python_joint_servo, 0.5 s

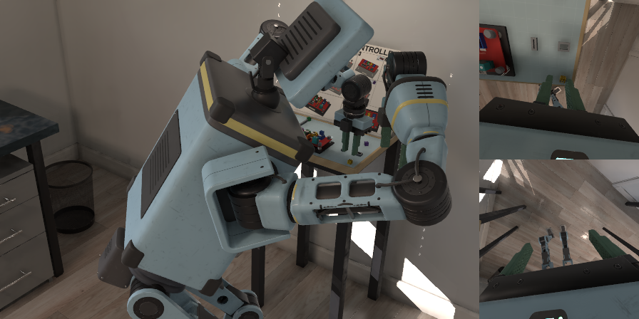R joints 135 31 -65 108 -67 116 -95, 412 -133 1102, 0 0 -100, 0 -100 0, 110. L joints -25 121 45 114 101 -71 83, 465 335 865, -1 0 -100, 60 -80 -1, 26. Torso joints 351. Base. Camera -87 -1296 1757, 11 87 -48, 99 -12 0
right.servo_j([2.356, 0.544, -1.137, 1.888, -1.161, 2.017, -1.656])
right.gripper.move(0.110)
left.servo_j([-0.434, 2.116, 0.791, 1.984, 1.754, -1.233, 1.456])
left.gripper.move(0.026)
torso.move(0.351)
base.move(0.000, 0.000, 0.000)

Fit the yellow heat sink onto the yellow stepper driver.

right.servo_j([2.356, 0.545, -1.137, 1.888, -1.161, 2.016, -1.656])
left.servo_j([-0.459, 2.147, 0.793, 1.977, 1.749, -1.199, 1.474])
